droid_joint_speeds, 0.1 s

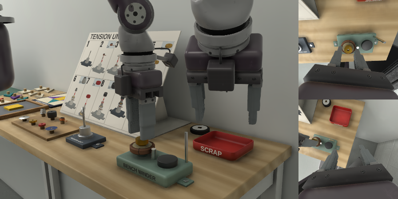R joints 40 20 37 113 95 25 22, 379 -329 148, 42 21 -88, 44 -90 0, 68. L joints -47 67 -13 97 0 29 -147, 373 -141 79, -1 1 -100, -24 -97 -1, 38. Torso joints 827. Base. Camera -20 -567 280, 68 69 -24, 70 -71 -4

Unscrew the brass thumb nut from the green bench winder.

[0.00, 0.00, 0.00, 0.00, 0.00, 0.00, 0.00, 0.28, -0.01, 0.08, 0.03, -0.06, 0.00, -0.06, 0.01, 0.59, 0.000, 0.000, 0.000, 0.00]
